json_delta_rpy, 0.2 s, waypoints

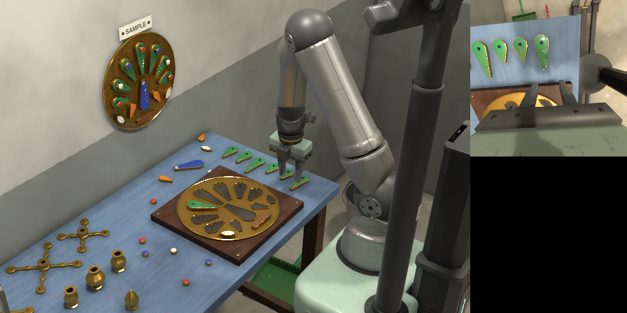R 385 -194 78, 0 -8 -100, -100 1 0, 42. Camera -382 1093 1124, 50 -67 -55, -80 -60 0

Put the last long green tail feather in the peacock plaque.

{"arm": {"position": {"x": 4.9, "y": -56.5, "z": -14.4}, "rotation": {"roll": 3.0, "pitch": -0.2, "yaw": -0.3}}}
